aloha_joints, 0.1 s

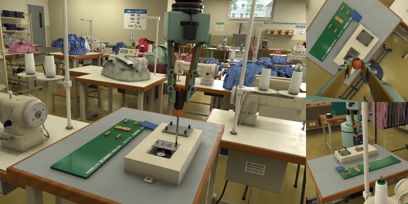R joints 22 18 122 0 39 39, 569 -220 230, 0 0 -100, -87 -49 0, 32. Torso joints 153. Base. Camera 377 505 417, 35 -90 -28, -93 -38 5
[0.385, 0.323, 2.131, -0.005, 0.688, 0.676, 0.18, 0.153, 0.000, 0.000, 0.000]

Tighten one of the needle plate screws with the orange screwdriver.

[0.383, 0.321, 2.133, -0.004, 0.686, 0.328, 0.00, 0.153, 0.000, 0.000, 0.000]
